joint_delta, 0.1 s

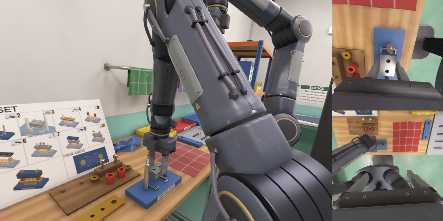R joints -26 1 20 79 -16 114 42, 283 -126 485, 0 0 -100, 0 -100 0, 110. L joints -34 46 1 105 -25 44 -40, 384 -26 81, 0 0 -100, -100 10 0, 44. Torso joints 512. Base. Camera 87 443 406, 50 -84 -20, -84 -53 9

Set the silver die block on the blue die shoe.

L500500500499500501500490 B500500500
